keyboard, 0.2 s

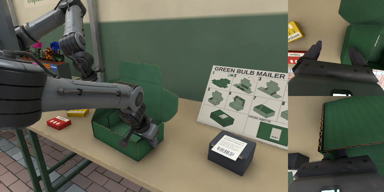R 22 426 578, 30 87 40, -79 -1 62, 13. L -220 329 758, 15 97 20, 79 0 -61, 88. Base. Camera 458, -1 37 93, 100 3 0

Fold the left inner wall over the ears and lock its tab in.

R> x7 L> d21 f6 s13 i1 l1
